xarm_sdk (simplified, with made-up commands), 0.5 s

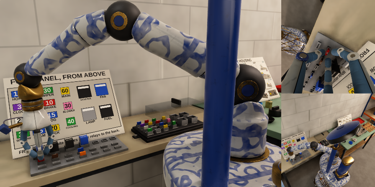R 313 530 45, 0 -1 -100, 98 20 0, 20, tips 0 -17 147, 16 9 146, -15 9 146. Base. Camera -384 394 376, 94 -27 -22, -29 -96 -3
arm.set_servo_cartesian([312.8, 529.5, 45.2, -180.0, 0.4, 101.3])
arm.set_gripper_position(117)
arm.move_thumb(0.0, -17.4, 146.8)
arm.move_index(16.0, 9.0, 146.5)
arm.move_middle(-15.3, 8.9, 146.4)
base.move(0.0, 0.0, 0.0)

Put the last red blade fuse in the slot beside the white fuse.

arm.set_servo_cartesian([312.8, 530.0, 34.2, -180.0, 0.3, 101.3])
arm.set_gripper_position(23)
arm.move_thumb(0.0, -8.0, 146.8)
arm.move_index(8.9, 5.3, 146.5)
arm.move_middle(-8.3, 4.4, 146.5)
base.move(0.1, 0.1, 0.0)
